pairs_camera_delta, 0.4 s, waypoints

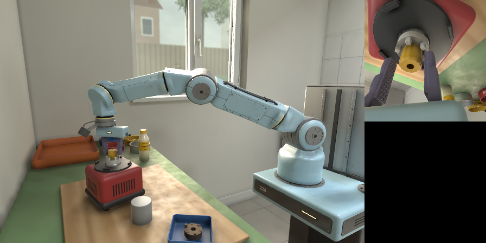R -264 101 783, 0 98 18, -97 -4 23, 43. Base. Camera 1277, -1 -98 -18

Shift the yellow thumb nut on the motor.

position x=+4 y=+3 z=-16 rotation rx=+0.2 ry=-50.9 rz=-9.0 | base forward=+0 left=+0 turn_left=+0.0
